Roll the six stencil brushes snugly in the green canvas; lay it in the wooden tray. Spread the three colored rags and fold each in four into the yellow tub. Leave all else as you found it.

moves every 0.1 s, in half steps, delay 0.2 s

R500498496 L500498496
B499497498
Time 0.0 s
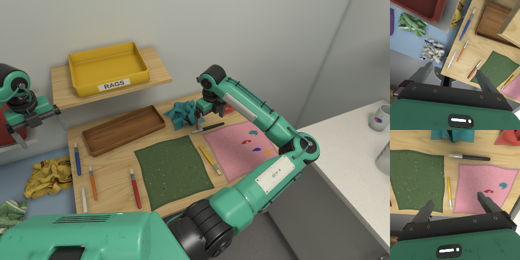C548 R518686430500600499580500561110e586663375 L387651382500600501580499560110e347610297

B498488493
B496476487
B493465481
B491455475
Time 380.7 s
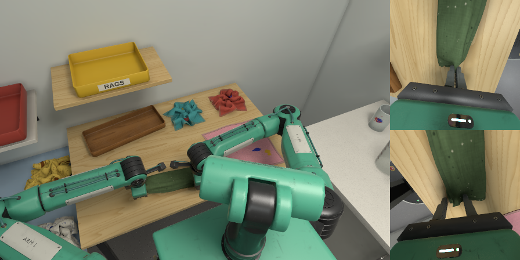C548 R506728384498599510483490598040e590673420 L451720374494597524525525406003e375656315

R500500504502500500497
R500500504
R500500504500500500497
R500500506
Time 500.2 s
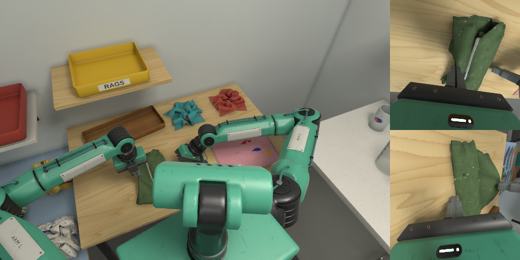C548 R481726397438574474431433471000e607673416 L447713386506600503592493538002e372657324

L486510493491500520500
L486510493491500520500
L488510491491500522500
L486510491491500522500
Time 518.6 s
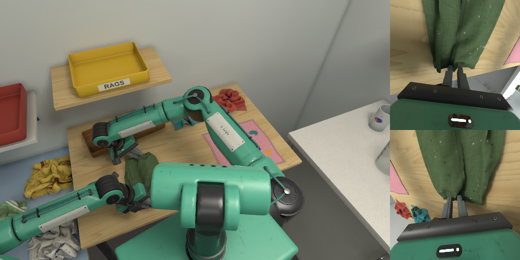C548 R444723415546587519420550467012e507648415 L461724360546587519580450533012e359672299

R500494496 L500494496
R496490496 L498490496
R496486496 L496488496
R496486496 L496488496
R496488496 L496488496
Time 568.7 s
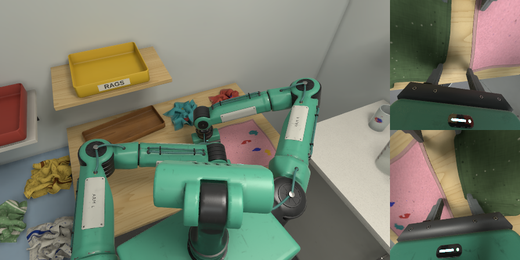C548 R519726418515599492403514482060e598643421 L526726385511598513597487518060e430656362

hold
R496498500 L498498494e500496500
R494498504 L496498490e494492498
R490498506502500500500e484498505 L493498488498500498500
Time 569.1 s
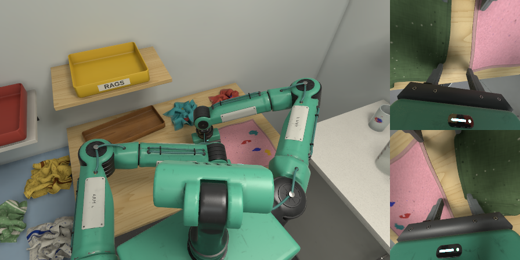C548 R519726418515599492403514482060e599643421 L526726385511598513597486518060e430656362

R488498507e484494505 L493498486
R488498509502500500500 L495498486
R491500510 L497500486498500500500
R493498510502502500500 L499496486
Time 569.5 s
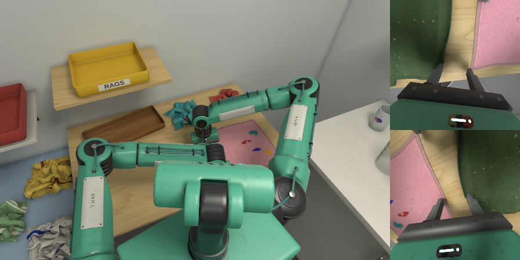C548 R517726420515599493403514482060e596642421 L525725384512599512597486518060e429654362

R495498510 L501498486498502498500
R495498510502500500500 L501498488
R495498512 L501498488
R495498512502500500500 L503498486498500500500
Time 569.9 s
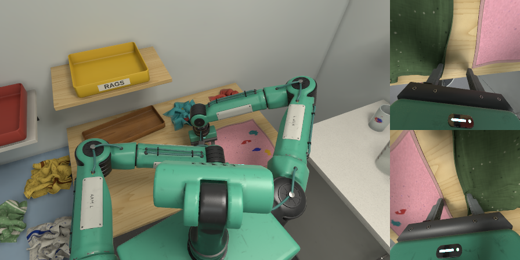C548 R515726423515599494402514483060e595642422 L525726381512599511597486517060e428655362

R497498512504500500500 L503500486
R499498512 L503500486
R499498512 L503498486498500500500
R499498514 L505498486
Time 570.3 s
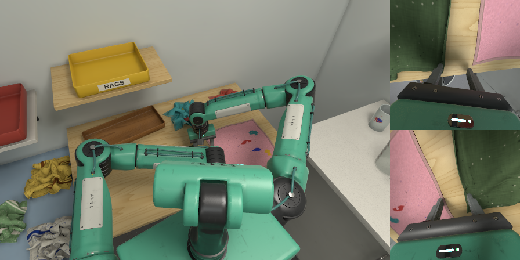C548 R514726426515599495403514483060e594642422 L526726379513599510597486517060e428655362

R501498514502500502500 L505500486
R501498512 L503500486
R503498512502500500500 L503498486498500500500
R500498508 L501498488
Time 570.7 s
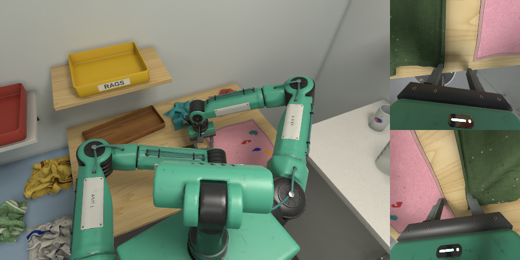C548 R514726429515599496402514483060e594642422 L527726376513599509597486517060e429655362

R500500506502500500500 L502498492
L500500494
hold
hold
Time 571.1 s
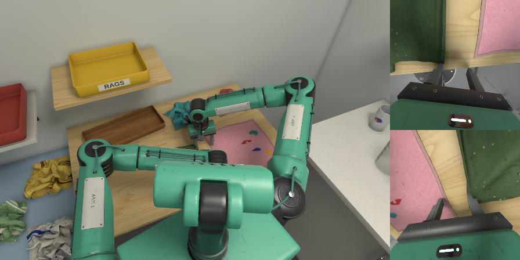C548 R515726432515599497402514483060e594643422 L528726374513599508597486517060e429656362

L500498498
hold
hold
L494492496
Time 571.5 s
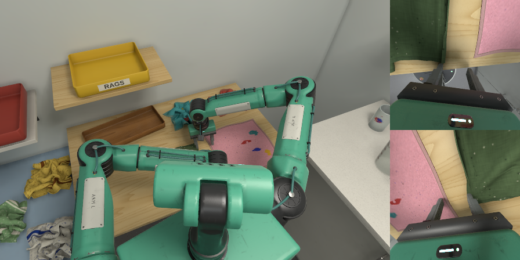C548 R515726432514599497402514483060e594643422 L528726374513599508597486517060e430656362

L488488497
L484484499500500498500
L484484503
L487490511
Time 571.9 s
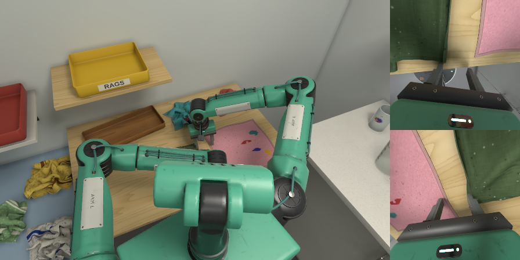C548 R515726432514599497402514483060e594643422 L526725374513599508598486517060e428655362

L491496516498502500500
L493498520
L493500522498500500500
L495504516
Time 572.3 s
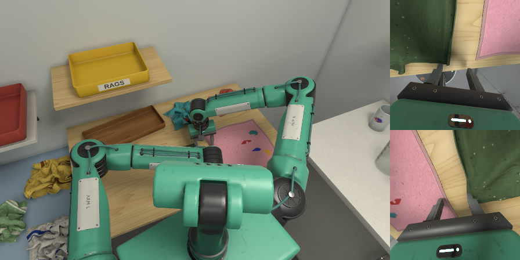C548 R515726432514599497402514483060e594643422 L524723376513599507597486517060e425655361

L496510510
L498512504
L500512502
hold
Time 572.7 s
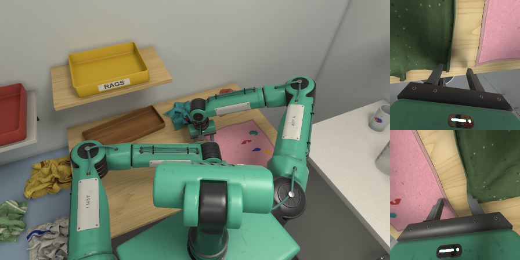C548 R515726432514599497402514483060e594643422 L523724381513599506597486517060e425656361

hold
L498498496
hold
hold
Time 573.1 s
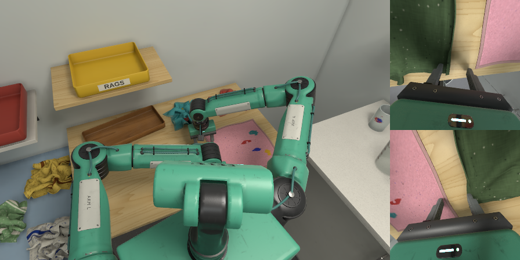C548 R515726432514599497402514483060e594643422 L523726381513599506597486517060e425657361

hold
hold
L500500498
R500498498
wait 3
R502498496 L500500496
R504498492 L502500492
R503498488 L501500488
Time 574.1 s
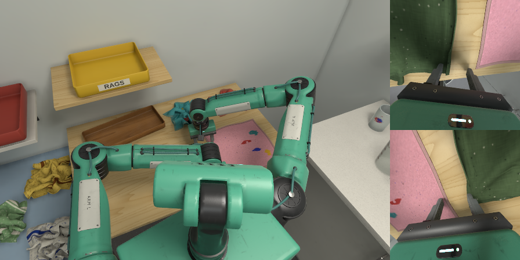C548 R515726432515599497402514483060e594643422 L523726381513599506597486517060e425657361

R503498488 L501500486
R503498488 L499498486
R503498488 L499500488
R503498488 L501500488
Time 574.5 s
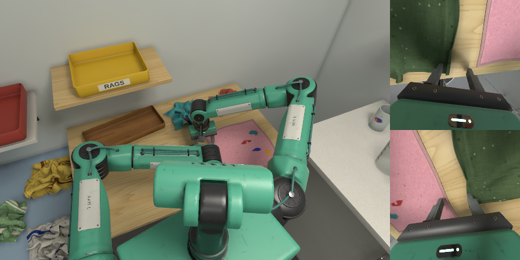C548 R515726430515599497402514483060e595643422 L523726379513599506598486517059e425657361

R505498490 L501500486
R505498490 L501500486
R503498488 L501500488
R502498490 L502500490
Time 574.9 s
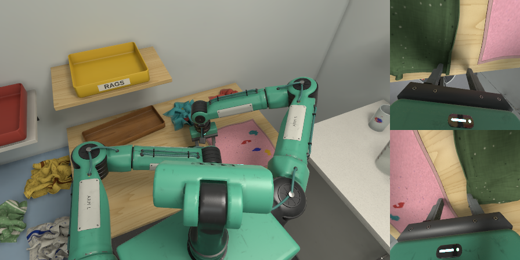C548 R516726428515599497402514483060e596643421 L523726377513599506598486517059e425657361

R502498494
hold
hold
hold
